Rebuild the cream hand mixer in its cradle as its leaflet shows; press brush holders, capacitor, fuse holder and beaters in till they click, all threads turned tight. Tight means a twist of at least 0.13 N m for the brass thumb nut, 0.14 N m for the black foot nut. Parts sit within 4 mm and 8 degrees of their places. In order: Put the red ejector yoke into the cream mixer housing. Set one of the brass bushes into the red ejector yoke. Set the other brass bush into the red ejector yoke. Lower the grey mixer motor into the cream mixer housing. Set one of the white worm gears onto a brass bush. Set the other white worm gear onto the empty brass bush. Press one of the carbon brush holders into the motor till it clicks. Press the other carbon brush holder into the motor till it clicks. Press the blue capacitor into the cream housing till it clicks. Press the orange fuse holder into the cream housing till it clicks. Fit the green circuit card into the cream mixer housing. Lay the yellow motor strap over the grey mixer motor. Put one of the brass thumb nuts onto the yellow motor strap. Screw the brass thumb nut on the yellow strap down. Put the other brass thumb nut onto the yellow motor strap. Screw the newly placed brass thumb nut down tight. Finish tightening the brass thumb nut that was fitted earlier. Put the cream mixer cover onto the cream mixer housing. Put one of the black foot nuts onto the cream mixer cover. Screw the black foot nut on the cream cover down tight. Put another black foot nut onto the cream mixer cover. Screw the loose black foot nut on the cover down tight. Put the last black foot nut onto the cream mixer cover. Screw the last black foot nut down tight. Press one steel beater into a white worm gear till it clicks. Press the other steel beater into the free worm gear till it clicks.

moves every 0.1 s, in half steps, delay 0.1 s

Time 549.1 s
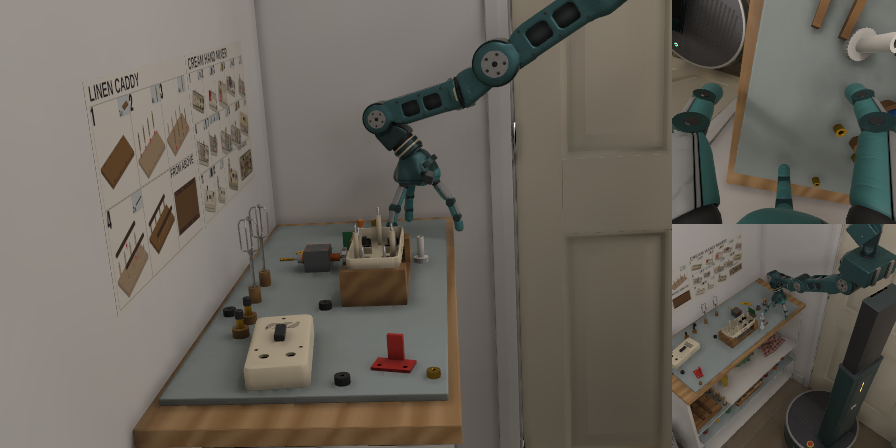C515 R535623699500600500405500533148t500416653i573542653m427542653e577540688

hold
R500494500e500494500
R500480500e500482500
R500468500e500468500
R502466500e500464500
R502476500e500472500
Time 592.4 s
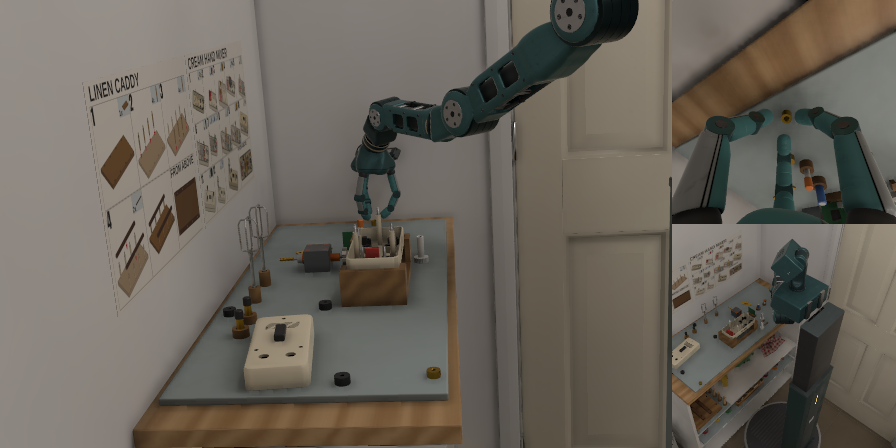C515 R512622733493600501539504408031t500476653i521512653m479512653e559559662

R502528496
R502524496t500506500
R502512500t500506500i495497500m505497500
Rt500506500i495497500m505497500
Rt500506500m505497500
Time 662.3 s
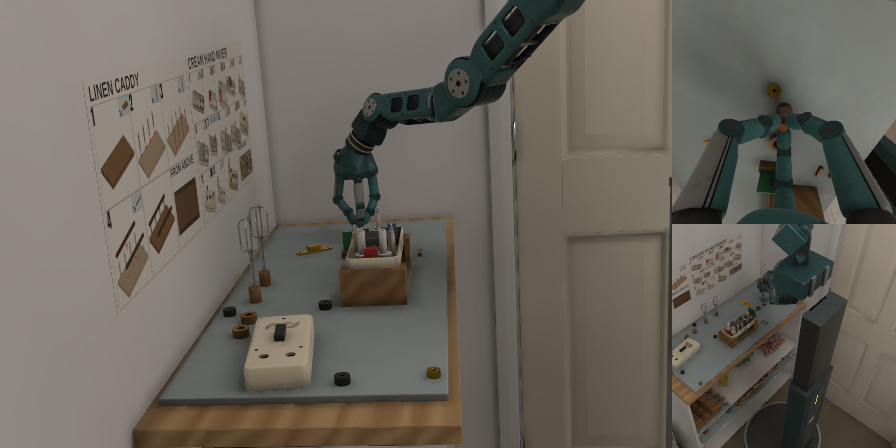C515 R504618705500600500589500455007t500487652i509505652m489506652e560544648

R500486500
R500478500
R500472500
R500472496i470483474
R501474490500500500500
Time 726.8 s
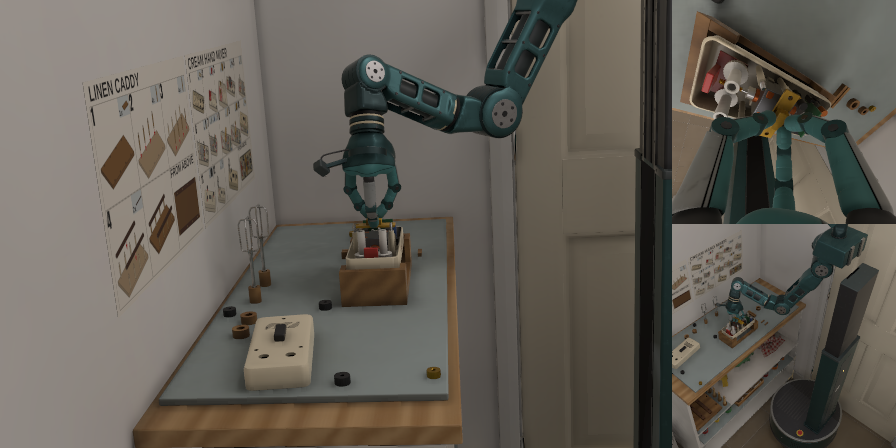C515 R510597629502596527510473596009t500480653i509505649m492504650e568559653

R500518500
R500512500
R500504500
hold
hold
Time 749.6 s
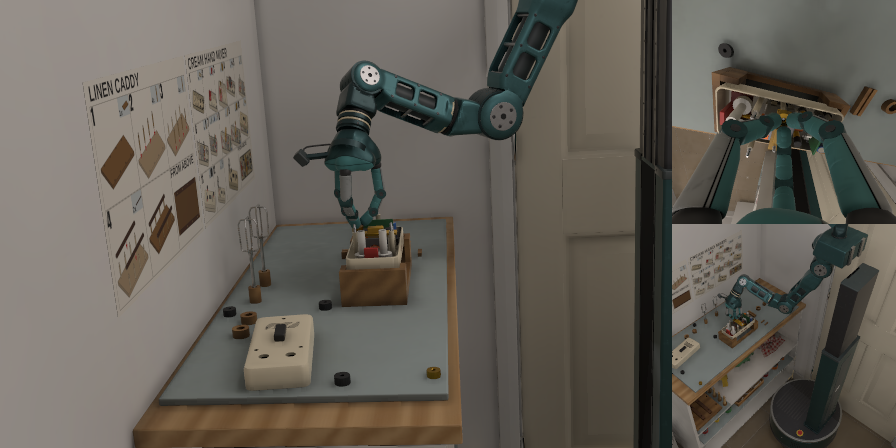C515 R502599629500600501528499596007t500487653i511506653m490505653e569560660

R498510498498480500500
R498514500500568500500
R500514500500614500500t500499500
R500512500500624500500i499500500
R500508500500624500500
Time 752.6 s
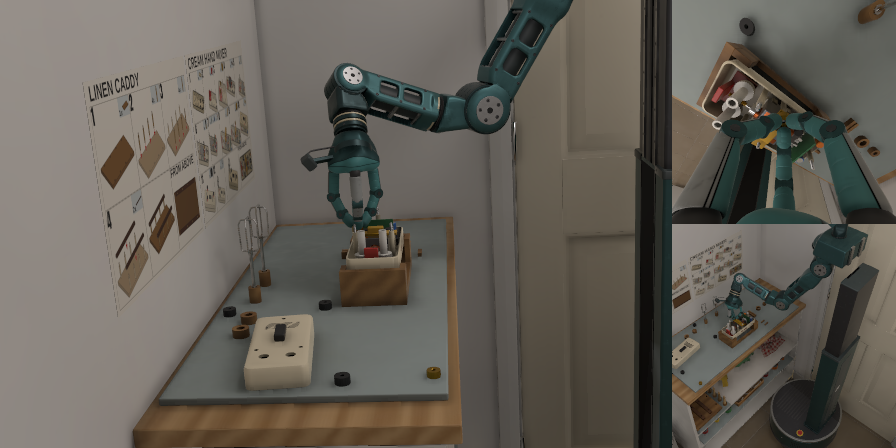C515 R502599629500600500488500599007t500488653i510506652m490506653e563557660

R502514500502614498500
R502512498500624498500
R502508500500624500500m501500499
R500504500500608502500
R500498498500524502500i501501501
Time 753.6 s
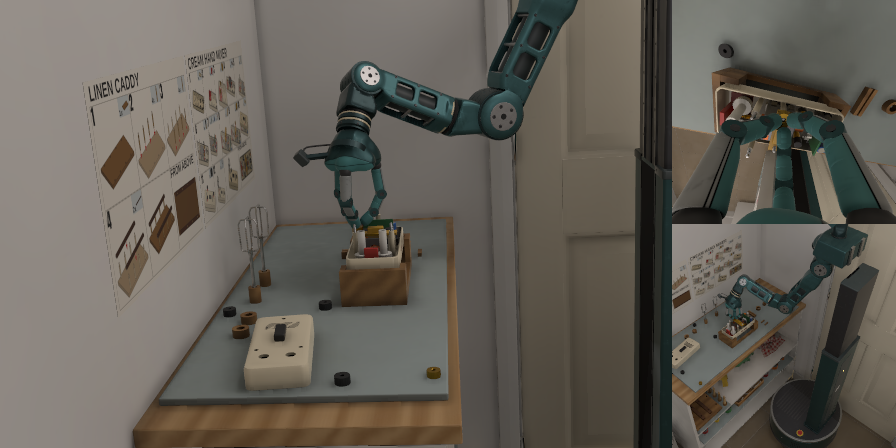C515 R502599629500600501528499596008t500488653i511506653m490506652e569560660

R498512498498478500500
R500514498500568500500
R502514500500614500500
R502512500500624500500
R502510498500624498500m500500499
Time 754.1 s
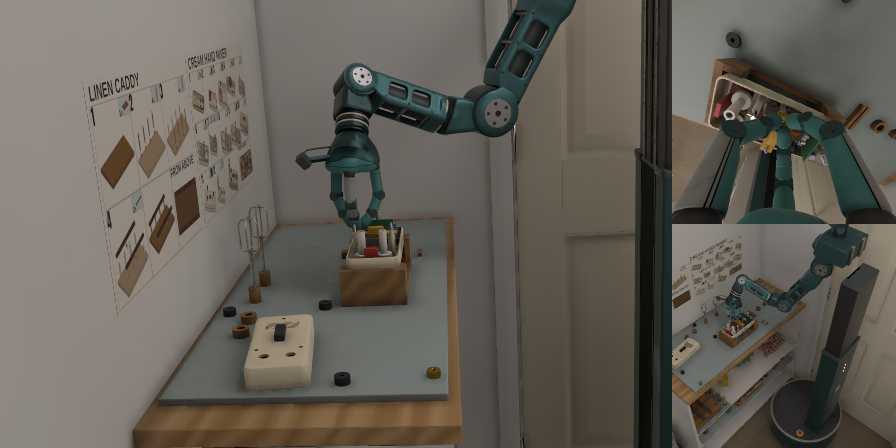C515 R502599629499600500530500595007t500488652i510506653m489506653e569560660

R500504498500608500500
R500498500500524502500i500500499
R500494500500434502500
R498494502500390500500t500499500
R496498502500382500500
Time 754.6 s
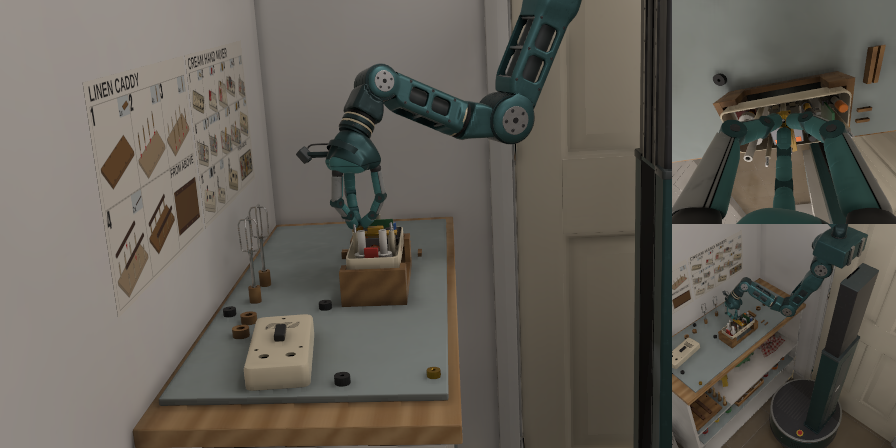C515 R503599629501600500566499575007t500488653i510506652m490506652e574563659

R496504500500380500500i500500501m500500501
R498510498498396500500
R498512498498478500500t500501500
R500514500500568500500
R504514500500614500500
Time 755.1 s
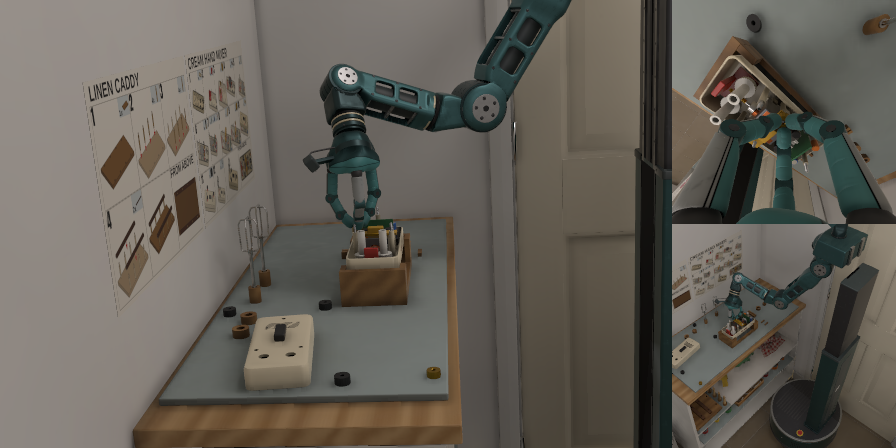C515 R502599629500600500491500600007t500488652i509505652m489506653e563557660

R504512498500624500500
R502508498500624500500m501499499
R500504498500608500500i501501501
R500498498500524502500
R500494500500434502500i502501501
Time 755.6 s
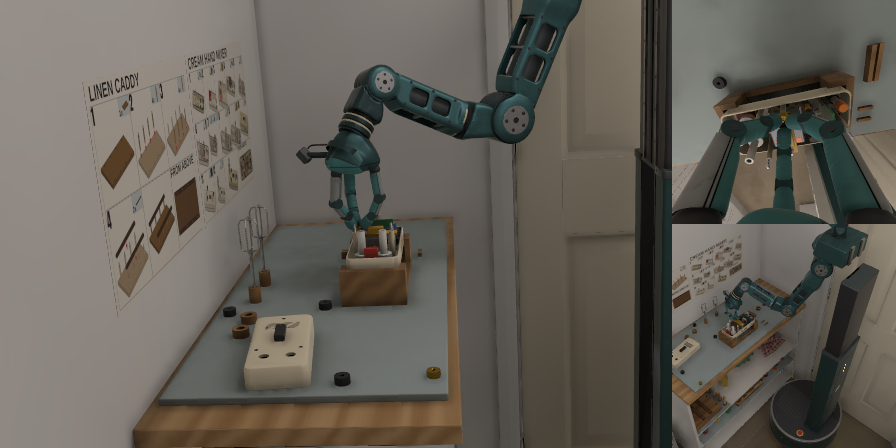C515 R502599629501600500581499559007t500488652i510506652m489506652e575563658

R500494502500390500500
R498498502498380500500i500500501
R496504500498380500500i499500500
R496510498498396500500
R498512498500478500500
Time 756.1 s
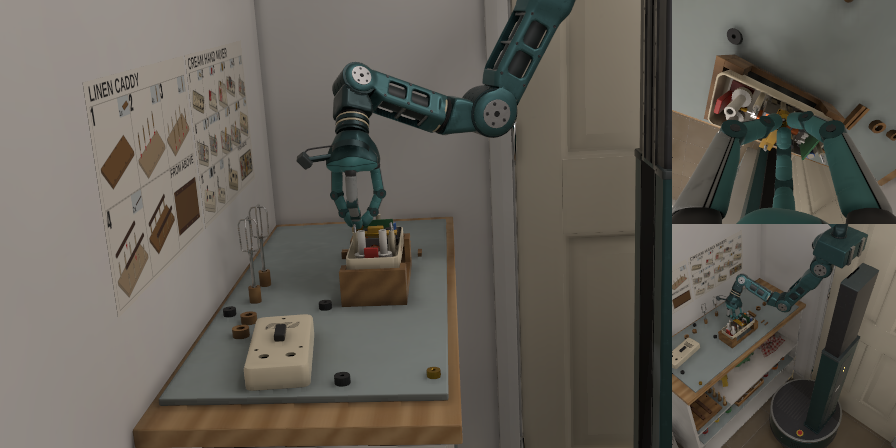C515 R502599629500600501506499600007t500489652i511506653m490506652e566559660

R502514500500568500500i499500499
R502514500500614500500t500498501m500500501
R502512500500624500500
R502510500500624500500
R500504500500608500500t500498501
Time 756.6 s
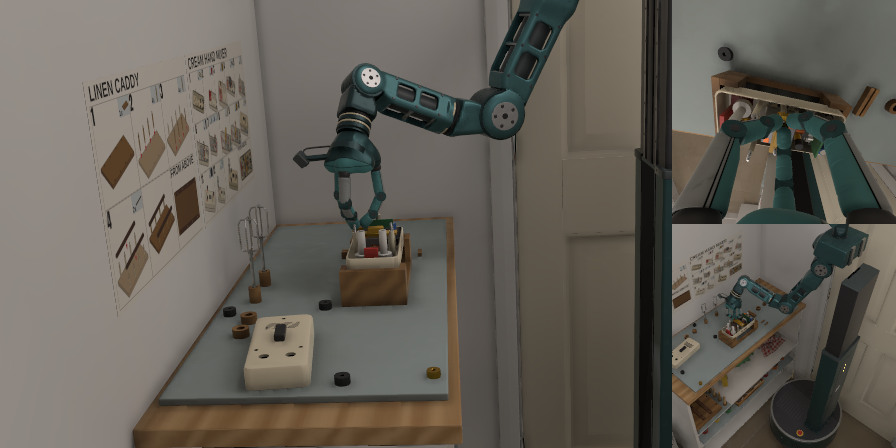C515 R502599629500600500551500586006t500489652i511506652m490506652e572562660

R500498500500524500500
R500494500500434502500
R498494502500390502500
R496496502500390502500
R496498500498430500500t500501500
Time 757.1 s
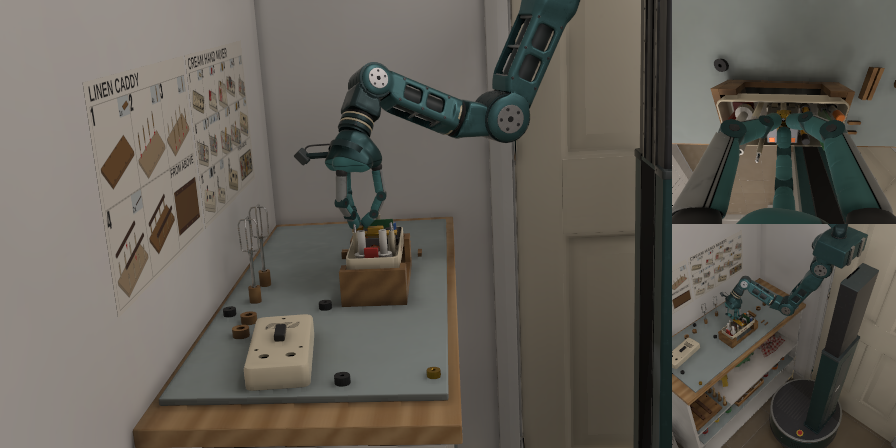C515 R503599629500600500549499587008t500487653i510506652m490506653e572562660

R498500498498474500500
R500500498500496500500
hold
R500500500500492500500
R500506502500450500500
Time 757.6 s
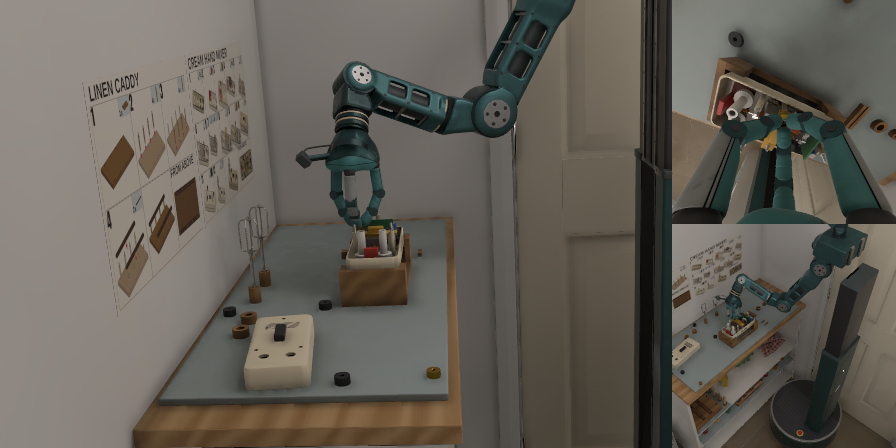C515 R502598629500600500519500598007t500488653i510506652m490506653e567560660

R498510502500422500500
R498512500500484500500
R500516498500570500500i502501502
R502514498500614498500
R502514498500622498500t500499500i503502503
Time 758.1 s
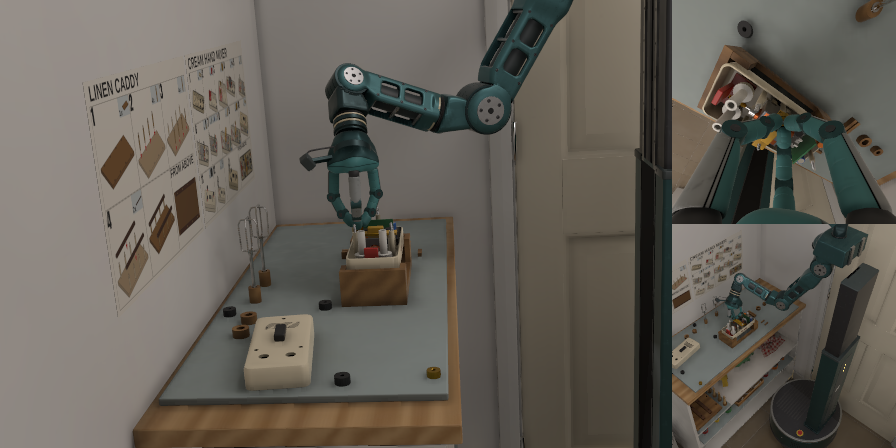C515 R502599629499600500510500600005t500489652i508505651m489506653e566559660

R502510498500624498500i504502503m500500499
R500506498500606500500
R500500498500524500500i505503503
R502494498500434500500
R502496502500390500500i505503503
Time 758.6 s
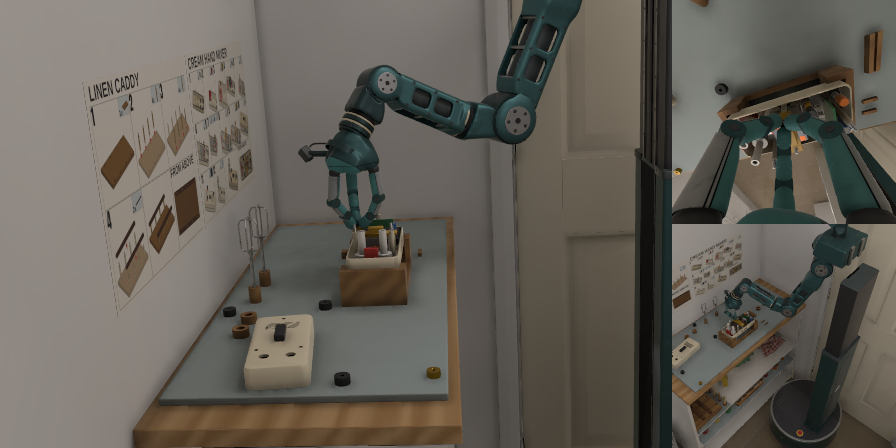C515 R502599629501600500579499561006t500488652i509505652m490506652e575563658

R498500502498380500500m500500501
R496506500498378500500i499500499
R498510498498394500500i498499498
R498510498498478500500i497498498
R500512500500570500500
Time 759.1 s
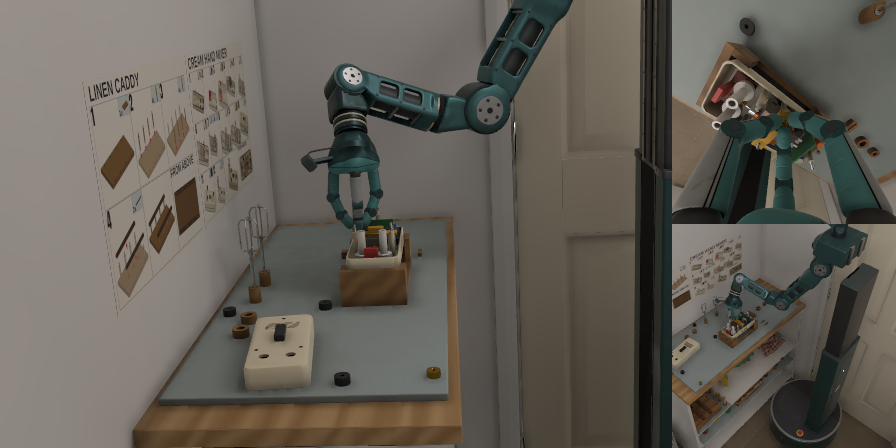C515 R502600629500600500488500599009t500488652i512507653m489506653e563557660

R502512502500614500500
R502510500500622500500t500500501
R500506500500624500500m501500500
R498502500500608502500i497498500
R500496500500524502500i497498499
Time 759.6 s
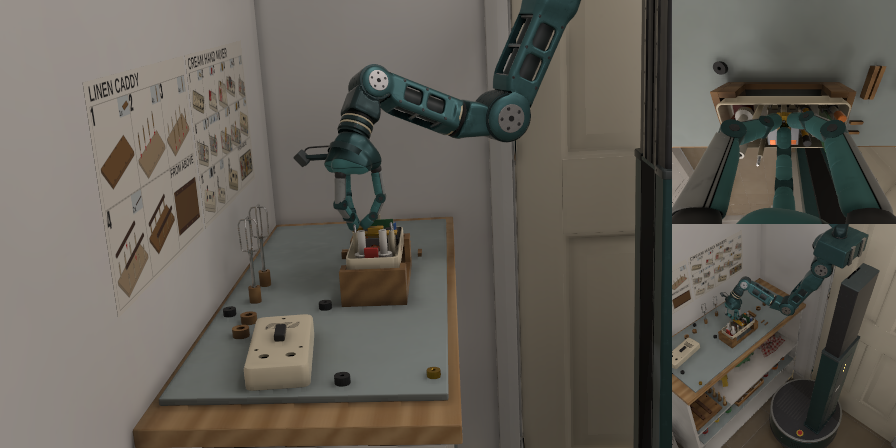C515 R502600629501600500569499573008t500488653i512507653m490506653e574563659

R500492500500436500500
R498494502500392500500
R496498502500380502500i499499499
R498506500500378500500i501500500
R498510498498396500500
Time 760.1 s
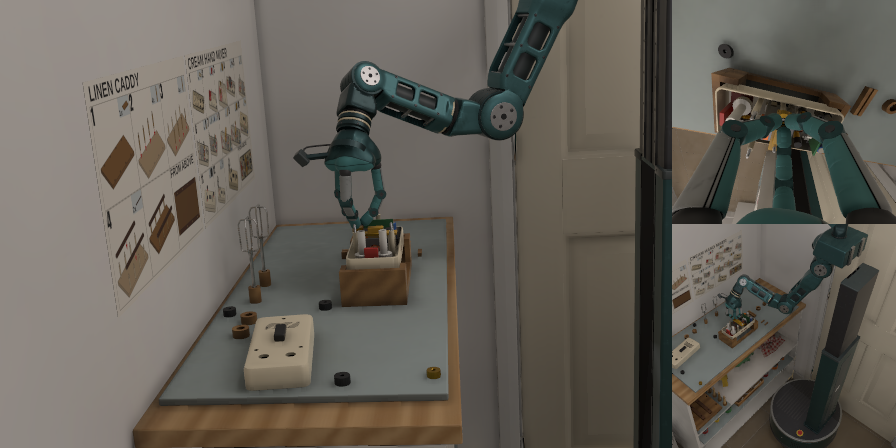C515 R502599629500600501528499596006t500488653i509505652m490506653e569560660

R498512498498480500500
R500516498500568500500
R502516498500612498500t500499500i503502503
R502514498500624498500i504502503
R500510498500624500500
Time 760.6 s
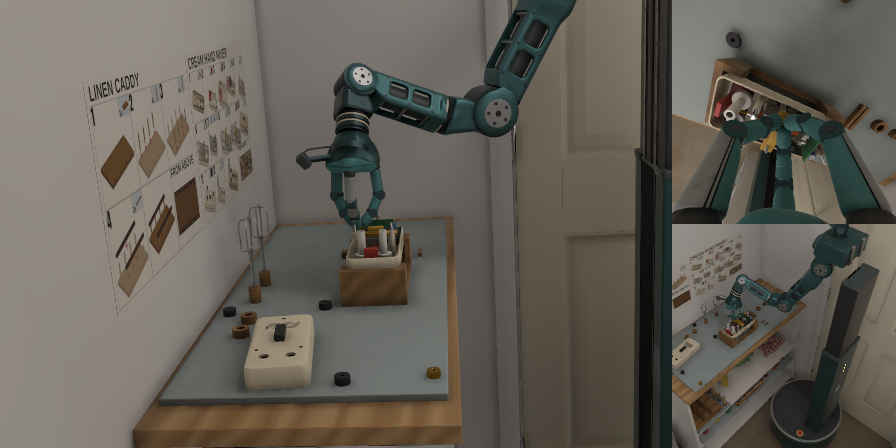C515 R502599629500600500530500595005t500489653i508505651m490506652e569560660

R500506498500608502500t500499500i505503503
R500500498500524502500
R502494500500436500500i506503504
R500496502500390500500t500501500i505503503
R496500502500380500500
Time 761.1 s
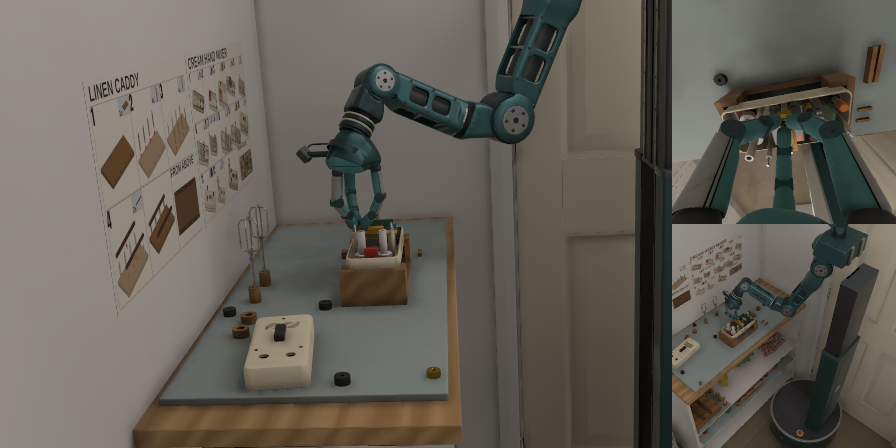C515 R503599629501600501567499574007t500487653i510506653m490506653e574563659

R496506502498380500500i499499499
R498510500498396500500i497498498
R498510500498478500500
R500512500500568500500t500499500
R500514500500614500500i498499499
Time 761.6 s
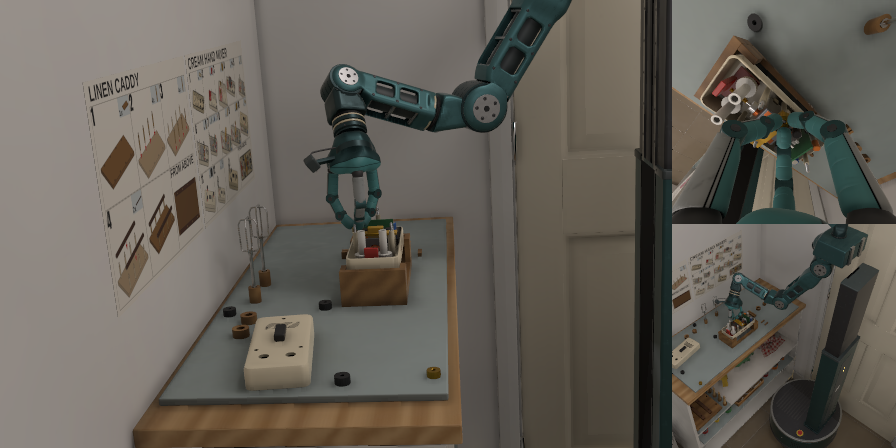C515 R502599629500600500491500600008t500489652i512507653m490506652e563557660

R500512500500624500500i498499499
R500508500500624500500m499500501
R498502500502608502500i497499499
R498496500502524502500
R498492500500434502500
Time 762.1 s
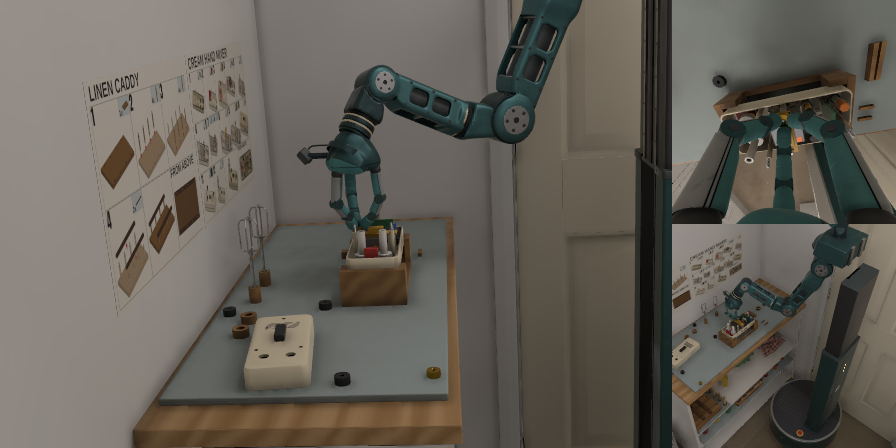C515 R502599629501600500581499559007t500488652i511506653m490506652e575563659

R498494502500390502500
R498498502500382502500
R498506500500380500500i501500500
R496510498498396500500
R498512498498478500500
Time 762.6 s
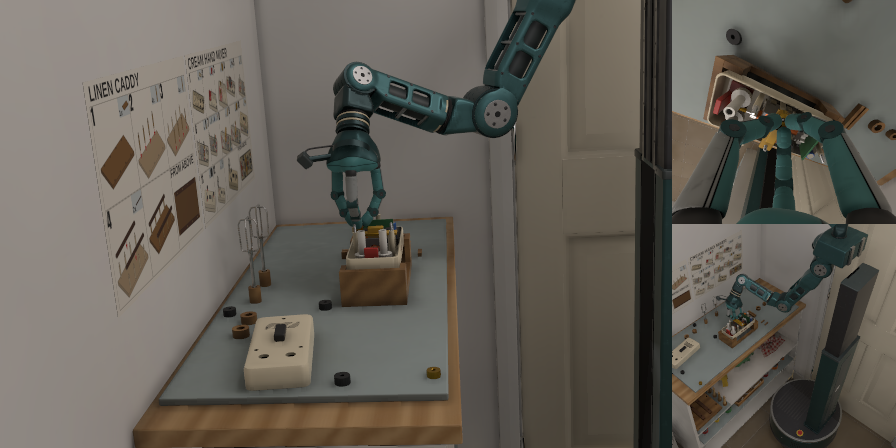C515 R502599629500600501506499600007t500488652i510506652m490506653e566559660

R500514498500568498500m500500499
R502512498500614498500
R502512498500624500500i501501501
R502508498500624500500
R500502498500606502500i501501502m501499500
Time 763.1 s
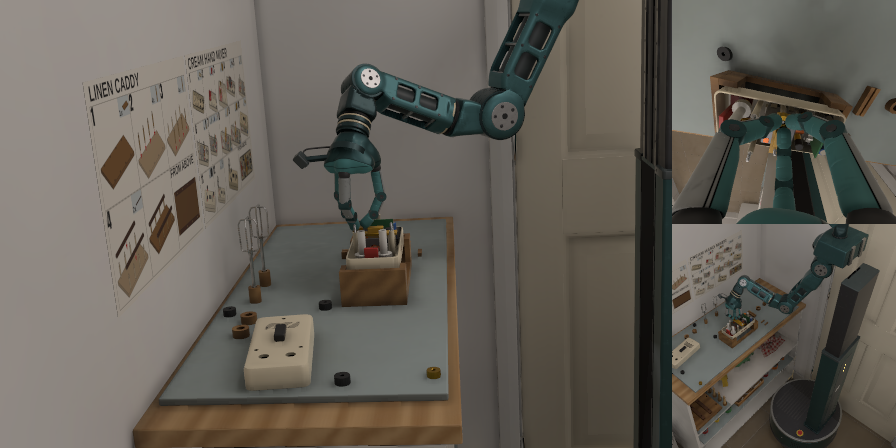C515 R502600629500600500551500586007t500488652i510506651m489506652e572562660

R500496498500524502500
R500492500500436500500t500500501
R500494502500392500500
R496498502498390502500i499500499
R496500500498428502500
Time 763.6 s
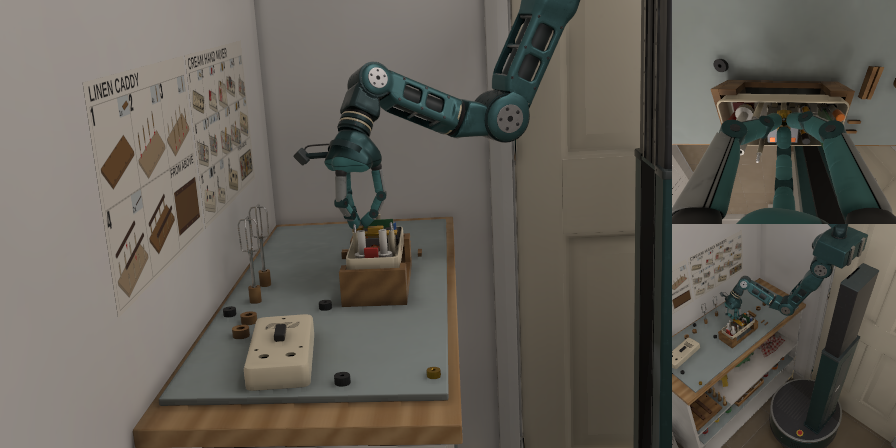C515 R503599629501600501549499587008t500488653i511506653m490506652e571562660

Rt500500499
R500498500500496500500
hold
R500500500
R500502500500492500500
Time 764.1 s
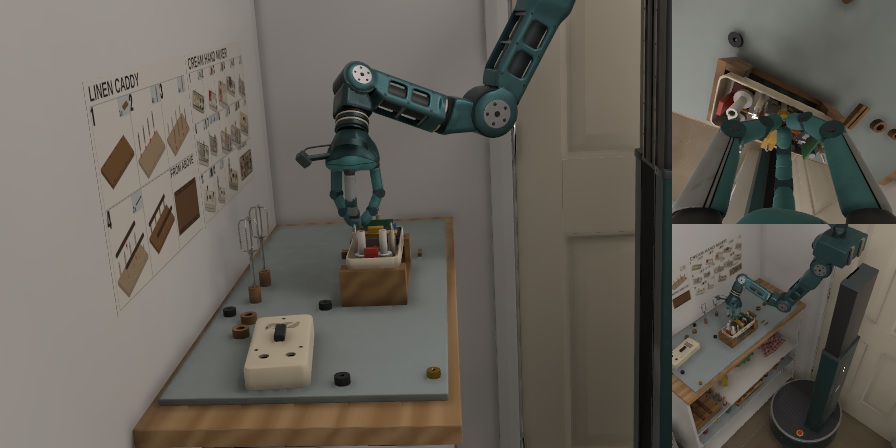C515 R502598629500600500519500598007t500488652i510506652m490506652e567560660

R500508500500450500500
R498512502500422500500
R498514500500484500500
R500516498500568498500
R504514498500612498500i504502503
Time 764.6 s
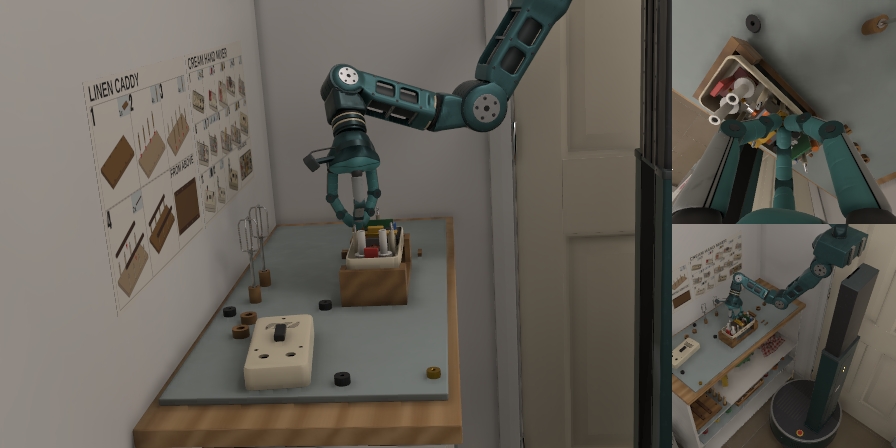C515 R502599629499600500491500600005t500488652i507504650m490506652e563557660

R504514496500622500500t500500501
R502510496500622500500i505503503
R500506496498606500500i505503504
R500500498500524500500t500499501i505503504
R502496500500434500500i505503504
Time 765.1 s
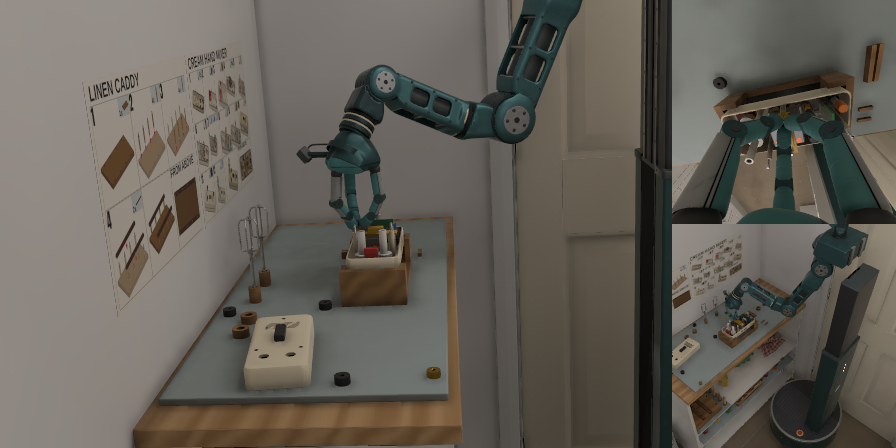C515 R502599629500600500581500559005t500489652i508505651m490506652e575563659

R500498502500390498500i505503503
R498500502500380500500t500500499
R498506500498378500500i500500499
R498510498498394500500i497498498
R498510498498478500500
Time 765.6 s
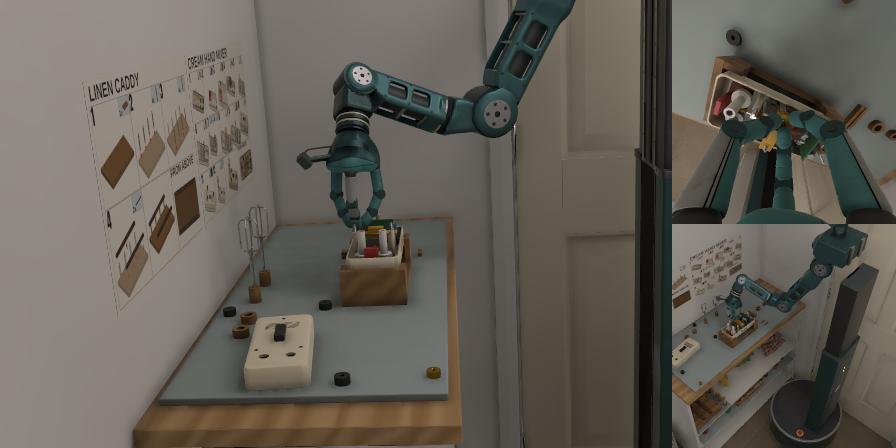C515 R502599629500600501506499600009t500488652i513508655m490506652e566559660

R500514500500568498500t500499501
R502514500500614498500i498499498
R502512500500624500500i498499499
R500508498500624500500i497499499m500500501
R498504498500608502500i498499499
